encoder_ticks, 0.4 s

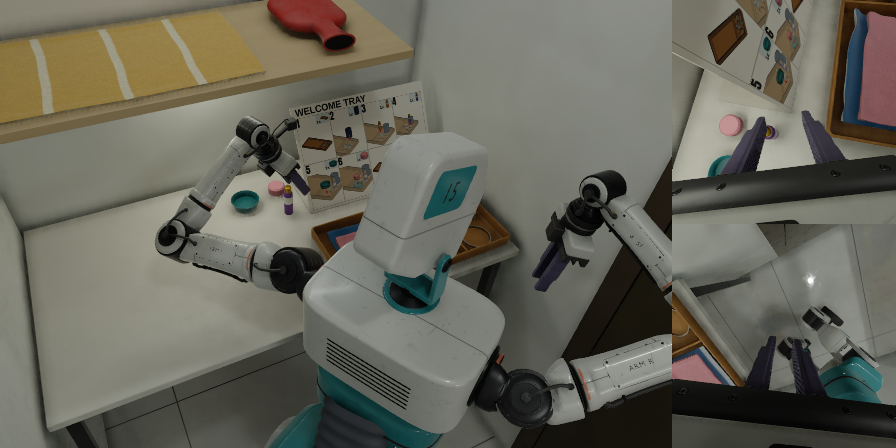R joints 121 46 -89 105 -55 101 -53, 371 -166 197, -7 13 -99, -88 -47 0, 25. L joints 139 108 -106 114 -88 94 -2, 377 499 124, 49 -10 -87, -20 -98 1, 55. Torso joints 219. Base. Camera -535 -232 1085, 61 40 -69, 57 -82 3
3427,2567,1030,3248,1422,3192,1446,25,3631,3278,841,3351,1041,3121,2022,55,219,0,0,2048

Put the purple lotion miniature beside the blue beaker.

3429,2566,1032,3245,1424,3195,1446,25,3634,3310,874,3290,1034,3168,1928,55,217,0,0,2048
